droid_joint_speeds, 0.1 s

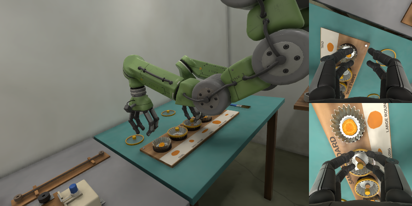R joints -31 -11 48 74 112 152 -21, 416 -13 61, -2 -9 -100, -98 22 0, 27, tips 18 -22 147, 18 22 146, -18 22 146, -18 -22 146. L joints 9 -21 68 65 121 147 -50, 461 256 101, 0 0 -100, 95 30 0, 34, tips 19 25 146, 18 -25 146, -18 -25 147, -18 25 147. Torso joints 708. Base. Camera -82 623 413, 74 -60 -30, -66 -74 -15

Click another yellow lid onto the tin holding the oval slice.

[0.02, -0.15, 0.54, -0.25, -0.35, 0.40, -0.38, 0.78, 0.000, 0.000, 0.000, 0.000, 0.000, 0.000, 0.000, 0.000, 0.000, 0.000, 0.000, 0.000, -0.19, 1.05, -0.58, -0.66, 0.01, -0.27, 0.33, 0.73, 0.000, 0.000, 0.000, 0.000, 0.000, 0.000, 0.000, 0.000, 0.000, 0.000, 0.000, 0.000, 0.000, 0.000, 0.000, 0.00]
